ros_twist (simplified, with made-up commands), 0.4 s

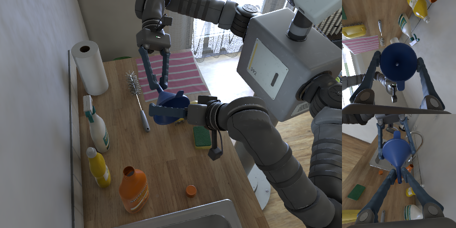R 528 4 1287, 26 85 -46, 87 1 50, 14. L 530 101 1280, 34 -74 -58, 86 0 50, 109. Camera 720 510 1866, -25 -54 -80, -91 41 0

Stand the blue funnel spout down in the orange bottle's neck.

right_twist: {linear: {x: 0.000, y: 0.000, z: 0.000}, angular: {x: 0.00, y: 0.00, z: 0.00}}
right_gripper: {position: 0.060}
left_twist: {linear: {x: 0.000, y: 0.000, z: 0.000}, angular: {x: 0.00, y: 0.00, z: 0.00}}
left_gripper: {position: 0.106}
